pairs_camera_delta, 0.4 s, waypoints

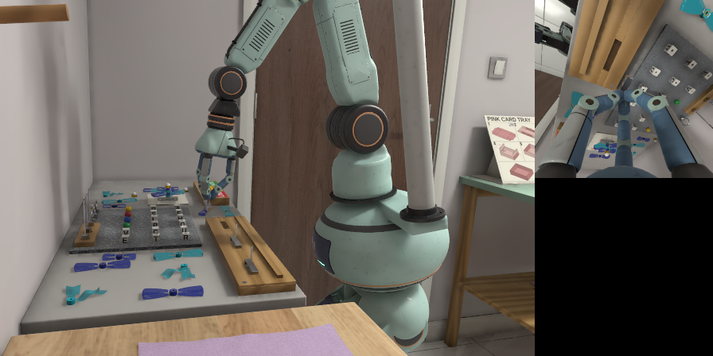R -134 35 993, -18 97 15, -96 -14 -26, 0, tips 0 -7 146, 6 4 147, -8 5 146. Base. Camera 314, 4 -98 -19

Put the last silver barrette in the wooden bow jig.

position x=+39 y=+16 z=-22 rotation rx=-0.6 ry=+0.0 rz=+0.2 thumb thumb_x=+0 thumb_y=+1 thumb_z=-1 index index_x=-4 index_y=-1 index_z=-2 middle middle_x=+5 middle_y=-2 middle_z=-2 | base forward=+0 left=+0 turn_left=+0.0
